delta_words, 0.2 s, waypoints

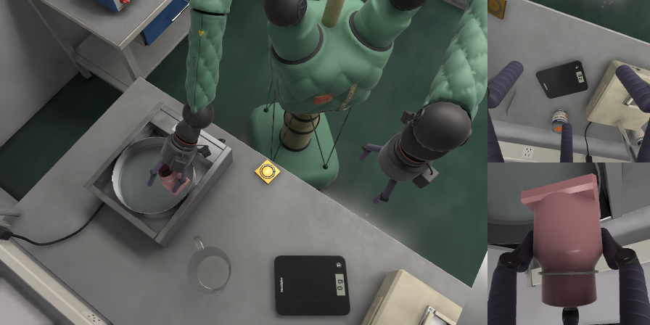R -220 914 296, -47 75 -46, 82 18 -55, 67. L 307 713 241, 0 100 0, 98 0 18, 102. Camera 1902, 1 93 36, 100 -1 0

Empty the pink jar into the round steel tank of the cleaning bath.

R left 16 up 4 away 3 tipnear 5 cw 3 tipright 10 close 12 L right 0 tipaway 0
